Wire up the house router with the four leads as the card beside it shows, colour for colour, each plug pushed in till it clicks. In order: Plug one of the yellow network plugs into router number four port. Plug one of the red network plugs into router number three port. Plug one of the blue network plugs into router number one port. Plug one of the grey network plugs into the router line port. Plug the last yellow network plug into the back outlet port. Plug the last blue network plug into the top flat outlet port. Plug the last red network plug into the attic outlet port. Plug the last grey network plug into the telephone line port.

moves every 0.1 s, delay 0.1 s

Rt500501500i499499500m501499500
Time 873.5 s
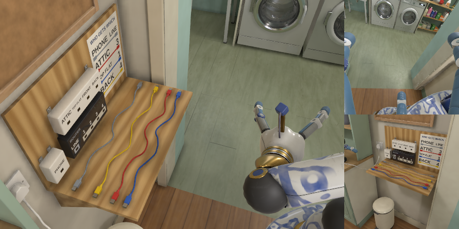C547 R564631362548529583581522445142t500418647i571541647m429541647e607577305

Rt500502500i495497501m505497501
Rt500520506i481489506m519489506
Rt500528507i481489505m519489505
Rt500528506i481489504m519489504
Rt500532501i481489502m519489502
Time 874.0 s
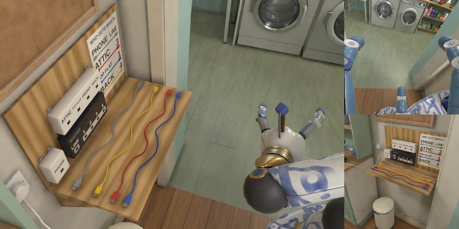C547 R564631362548529583581522445106t500441653i554531652m446531652e607577305

Rt500535495i481489500m519489500
Rt500535491i481489499m519489499
Rt500533486i483490497m517490497
Rt500530482i487493496m513493496
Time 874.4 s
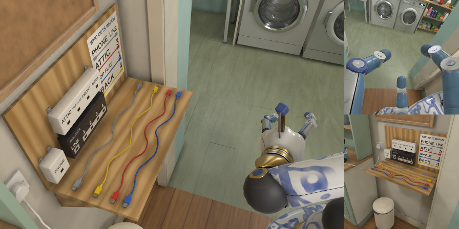C547 R564631362548529583581522445044t500483648i532518652m468518652e607577305

Rt500527479i491495496m509495496
Rt500523477i493496496m507496496
Rt500518480
Rt500515482
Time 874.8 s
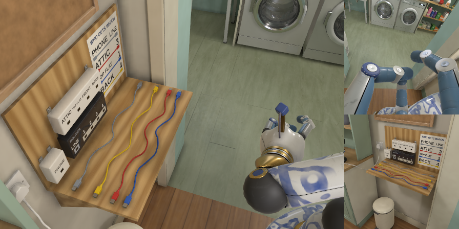C547 R564631362548529583581522445026t500517621i520511647m480511647e607577305

Rt500508484 B502496496
Rt500504491 B506486484
Rt500500496 B511473469
Rt500499496 B516460454
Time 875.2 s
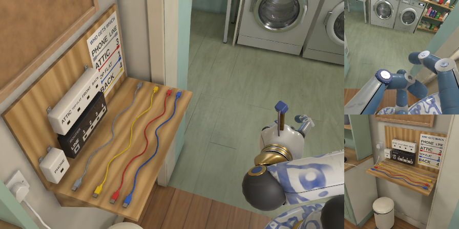C547 R564631366551528581579522443031t500528604i518510646m482510646e605577311

B520451443
Rt500500496 B522444436
Rt500500498 B523442434
B522444436
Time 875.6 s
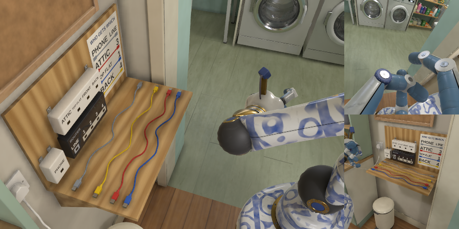C547 R565631395564529572569522431030t500528600i518510646m482510646e595577333

B520450442
B516459452
Rt500500501 B512471467
B507484482
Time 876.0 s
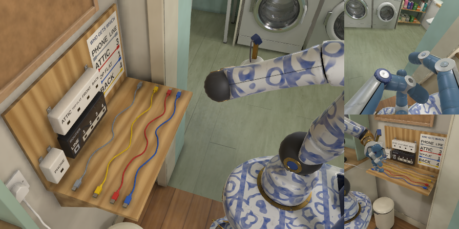C547 R570631420574529561557522421030t500528599i518510646m482510646e591577352

Rt500500502
Rt500501502
Rt500501502
hold
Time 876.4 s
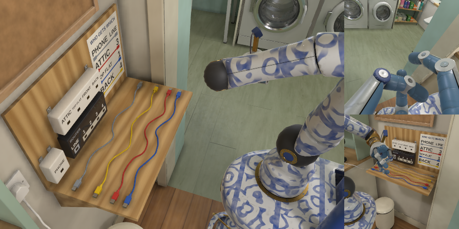C547 R571631423575529560555522420031t500528601i518510646m482510646e591577354

hold
hold
hold
hold
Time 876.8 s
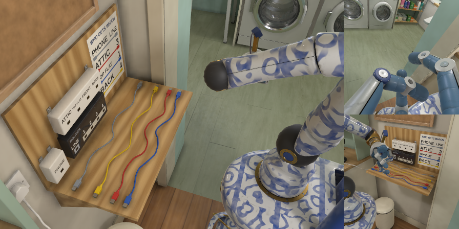C547 R571631423575529560556522420031t500529602i518510646m482510646e591577354

hold
R497504502499502501500
R494510504497505503500
R489519505496511506500
R485527503495517508500
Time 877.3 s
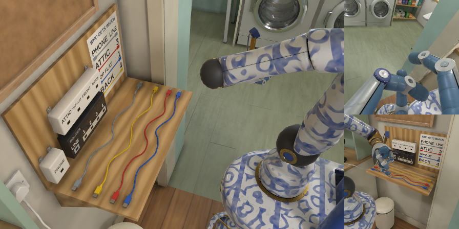C547 R569635424578534552548521415031t500529602i518510646m482510646e585576359

R480536500496525511500
R476542495499531513500
R475542487503535512500
R476539480506537509500
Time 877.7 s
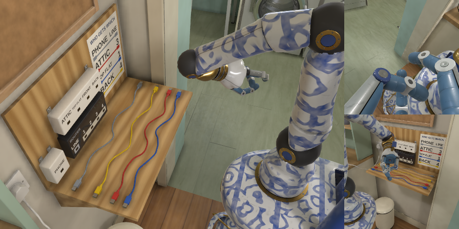C547 R558654419587548513499527404031t500529602i518510646m482510646e568577380

R475534476509537507500
R474529474512538504500
R471526472513538502500
R469524472514538500500
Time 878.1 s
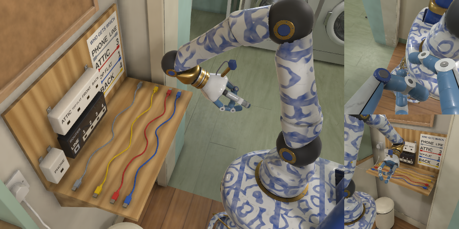C547 R547666407582552476451542423031t500529602i518510646m482510646e556583393

R466522473515538498500
R463521474515538497500
R459521475515538495500
R456520476515539494500
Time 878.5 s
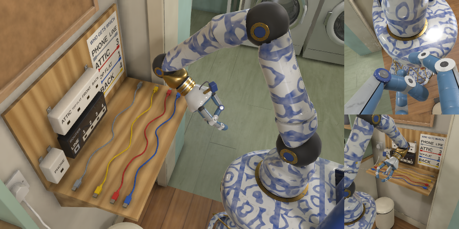C547 R530675396566555449426559468031t500529602i518510646m482510646e547588399

R454518478515539492500
R453516480513539492500
R450515483512539491500
R448513485511539490500
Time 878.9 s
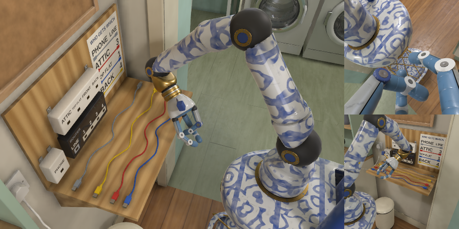C547 R509682388541558430433572520031t500529602i518510646m482510646e540593401

R446511487509539490500
R444510489507539490500
R441508491505540489500
R439504492502540489500
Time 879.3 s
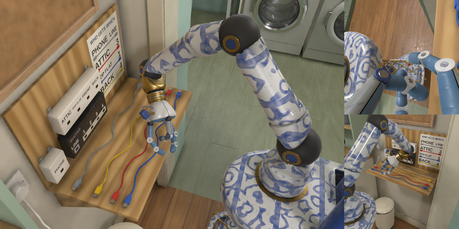C547 R488686384515561422463577552031t500529602i518510646m482510646e535597401

R439500494500540489500
R439498495498539490500
R447497497497533492500
R458495498496527494500
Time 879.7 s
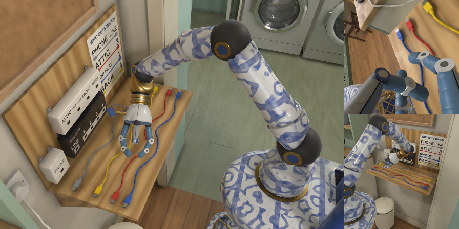C547 R461686382482559421509581558031t500529602i518510646m482510646e530600400

R471495499497519496500
R483497499498512498500
R492498499499506500500
hold
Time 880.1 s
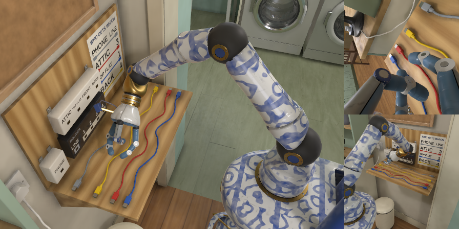C547 R454685382472557423520582554031t500529602i518510646m482510646e530600400

hold
hold
R500497501
R501494502
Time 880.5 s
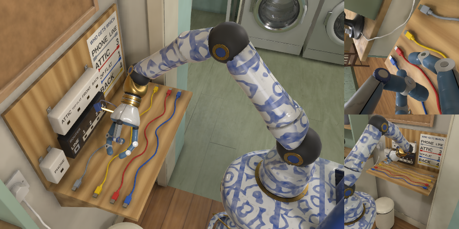C547 R454685382472557423520582554031t500529602i518510646m482510646e530600399

R502490505
R502486505501500500500
R498488500503500499500
R493495492504500498500
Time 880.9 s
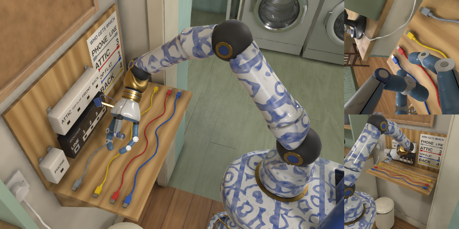C547 R454680383472559424520581555031t500529602i518510646m482510646e532597398

R485506481504500499500
R481516473
R481525473499500500500
R485529477496500501500
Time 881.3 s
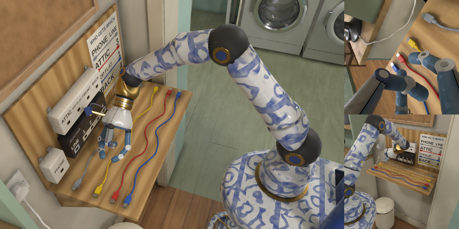C547 R447688373473561425521580557031t500529602i518510646m482510646e527601395

R490529483496500502500
R494524488497501502500
R497516493
R499509496
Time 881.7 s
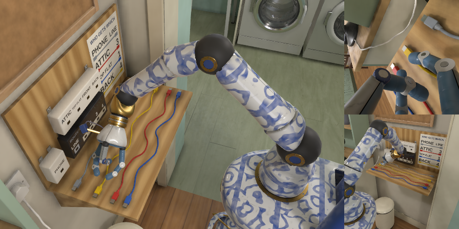C547 R444696368471557423520582554031t500529602i518510646m482510646e522607397

R500504499500500500500
hold
hold
hold
R499502497
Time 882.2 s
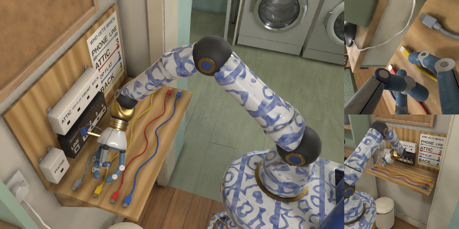C547 R444697368472557423520582554031t500529602i518510646m482510646e521607397

R497504494
R495507492500499500500
R495509491
R496510492501499500500
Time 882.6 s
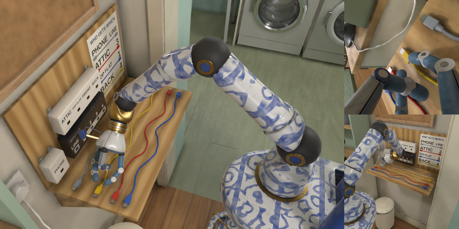C547 R442700365472557423519582554031t500529602i518510646m482510646e519609396

R498508494
R499506497
R500504498
hold
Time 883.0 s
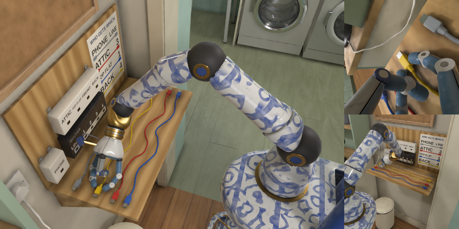C547 R442703364473558423519582555031t500529602i518510646m482510646e518611396

hold
hold
Ri492496501m508496501
Ri484491491m516491491
Ri484491491m516491491
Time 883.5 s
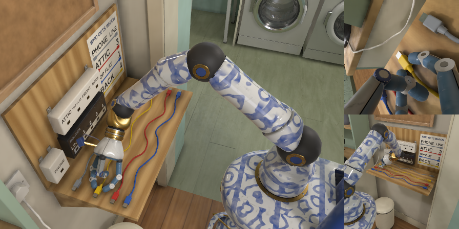C547 R442703363473558423519582555023t500529602i514507646m487507646e518611396

Ri484491490m516491490
Ri482496490m518496490
Ri480499489m520499489
Ri481500490m519500490
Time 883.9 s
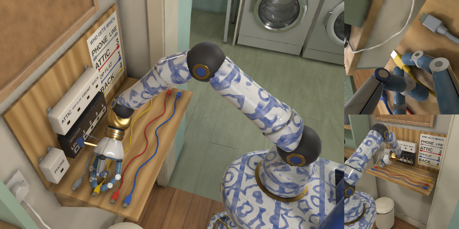C547 R442703363473558423519582555020t500529602i513502643m487502643e518611396

Rt500499499
Rt500499498
hold
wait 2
R500497501
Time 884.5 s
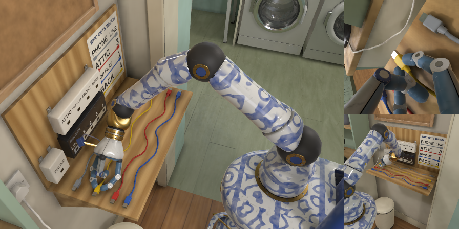C547 R442703363473558423519582555019t500528600i513503643m487503643e518611396

R500494501
R501487502500502500500
R502481503500504500500
R502476504501509499500
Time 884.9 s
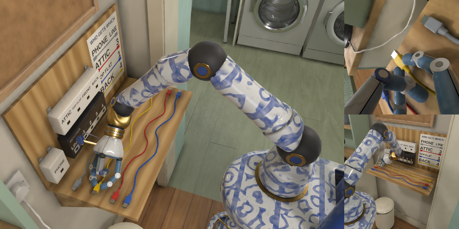C547 R442699364471558424520582554019t500528600i513503643m487503643e520607395

R502475504502515498500
R503473502503521498500
R503472502503525498500
R504474506503526498500
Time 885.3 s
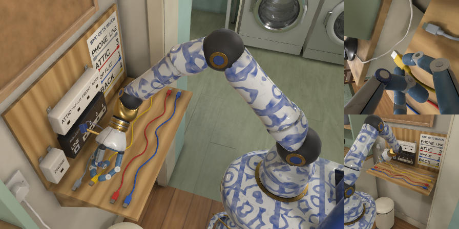C547 R442687366453561437537579549019t500528600i513503643m488503643e532594389

R504478512503526498500
R506485523502526499500
R509491533501527499500
R511496541500527499500
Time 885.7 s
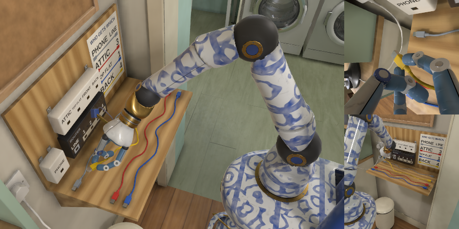C547 R444681373436564457553577536019t500528600i513503643m488503643e544585384

R511499544500527500500
R511500546501527500500
R511500546501527499500
R511501546500526499500
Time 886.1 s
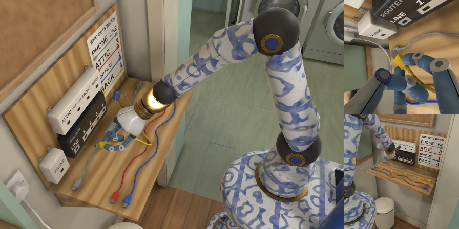C547 R448680395424564488564577510019t500528600i513503643m488503643e551582382

R511504546500525500500
R510509546501523501500
R509513546501521501500
R506517544501518501500
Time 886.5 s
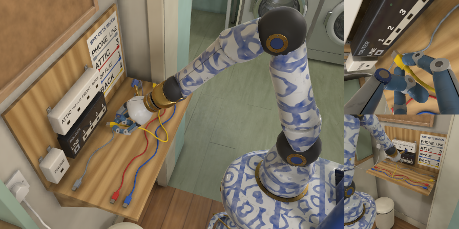C547 R453683412424564511563577490019t500528600i513503643m487503643e549582381

R503518540501514501500
R496517530501510500500
R492515520501506500500
R491510510
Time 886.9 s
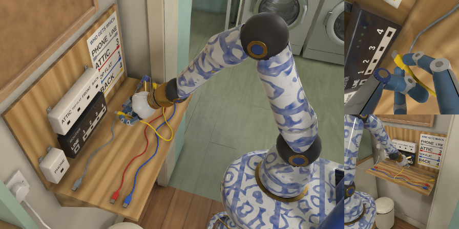C547 R453691428427564525560577479019t500528600i513503643m487503643e541587383

R493505504
R496501502
hold
R500500500
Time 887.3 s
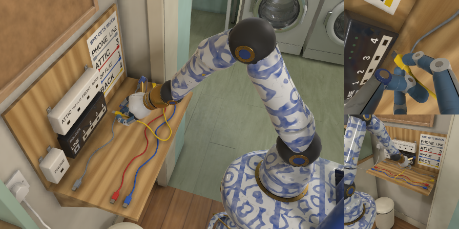C547 R451692429427563526560578479019t500528600i513503643m487503643e538588383

hold
hold
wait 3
R497500501
R493499502499500499500
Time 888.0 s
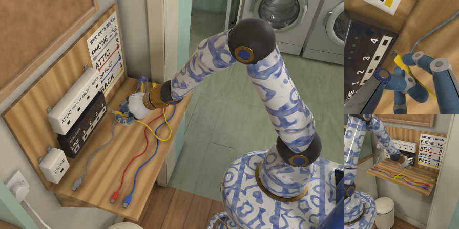C547 R451692429427563526560578479019t500528600i513503643m487503643e538588383

R489499503
R487498504500500498500
R486499504500500498500
R487499504
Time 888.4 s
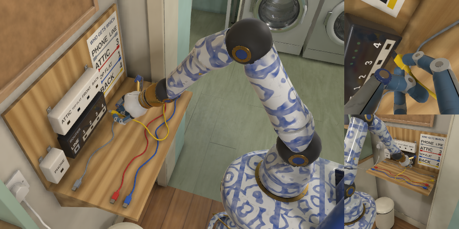C547 R446692431428565525562576479019t500528600i513503644m487503643e537590385

R490500503
R491499502500500500500
R493499502
R494499502
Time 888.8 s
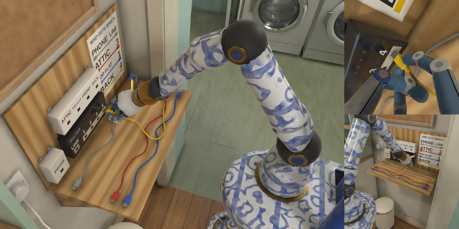C547 R442692432429566525562575478020t500528600i512504643m487504643e535591387

hold
hold
R498500501
hold
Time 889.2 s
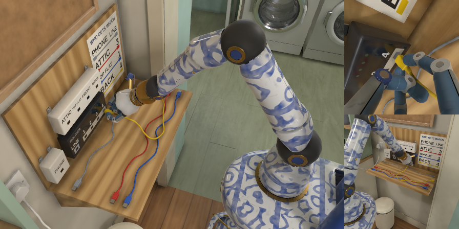C547 R442692432429566525562575478020t500528600i512504643m487504643e535591387

hold
hold
R497500501
R494500502
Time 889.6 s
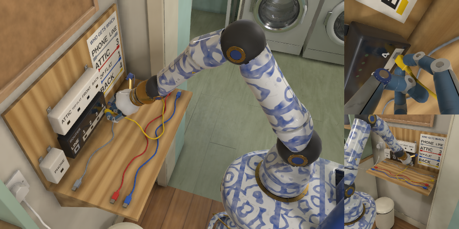C547 R441692432429566525562575478020t500528600i512504643m487504643e535591387

R492500503
R491500503
R490501503
R490501503
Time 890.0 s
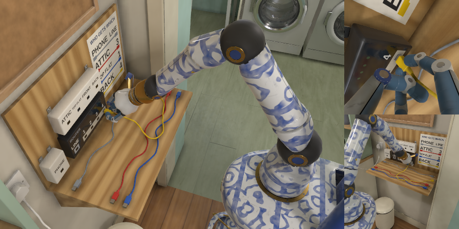C547 R440692433429566525562575478021t500528600i512506643m487506643e534592388

R492501503
hold
hold
Ri489497495m512497495
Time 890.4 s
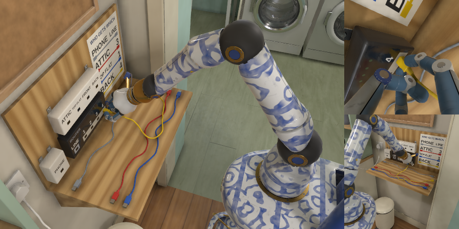C547 R439692433429566525562575478021t500528600i512506643m487506643e534592389

Rt500500501i507504499m493504499
hold
Rt500501502i508504498m492504498
Ri508504500m492504500
Ri502502503m498502503
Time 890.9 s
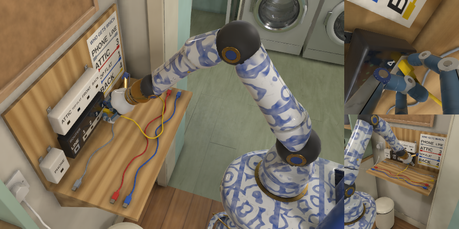C547 R438692434429566525562575478034t500528602i520511641m479511641e533593389

Ri497499503m503499503
hold
Ri497499502m503499502
hold
